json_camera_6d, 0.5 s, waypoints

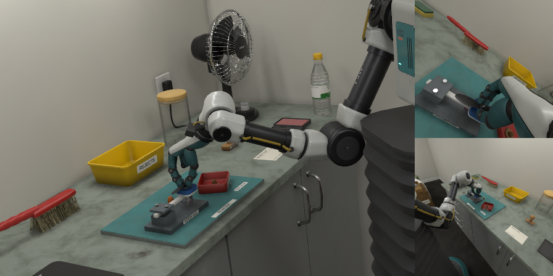R -57 111 1762, 5 96 28, -85 -11 52, 8, tips 15 36 123, 24 58 125, 7 60 125, -10 43 56, -22 42 51. Base. Camera 742, -14 -94 -31
{"arm": {"position": [-0.057, 0.111, 1.762], "rotation": [-0.532, 0.265, -0.804, -0.845, -0.106, 0.524], "gripper": 0.008, "thumb": [0.015, 0.036, 0.123], "index": [0.024, 0.058, 0.125], "middle": [0.007, 0.060, 0.125], "ring": [-0.010, 0.043, 0.056], "little": [-0.022, 0.042, 0.051]}, "base": [0.000, 0.000, 0.000]}

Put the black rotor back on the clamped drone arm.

{"arm": {"position": [-0.056, 0.112, 1.762], "rotation": [-0.525, 0.265, -0.809, -0.850, -0.101, 0.518], "gripper": 0.015, "thumb": [0.015, 0.032, 0.124], "index": [0.024, 0.063, 0.125], "middle": [0.007, 0.065, 0.126], "ring": [-0.011, 0.043, 0.056], "little": [-0.022, 0.042, 0.051]}, "base": [0.000, 0.000, 0.000]}
